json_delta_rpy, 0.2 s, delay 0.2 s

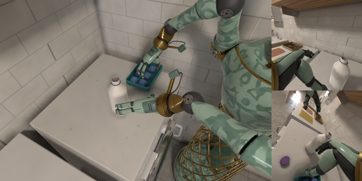R 350 -253 175, 0 0 -100, 98 20 0, 58, tips 13 4 105, 18 75 105, 3 75 105. L 467 -87 226, 9 -74 -67, -100 -9 -3, 81, tips 13 23 96, 18 -102 96, 3 -103 97. Camera 550 242 662, -17 -64 -75, -95 30 -4

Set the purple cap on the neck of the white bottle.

{"right": {"position": {"x": -0.3, "y": 11.2, "z": -24.6}}, "left": {"position": {"x": 4.4, "y": -5.1, "z": -13.2}, "rotation": {"roll": -7.3, "pitch": -0.7, "yaw": 0.8}}}
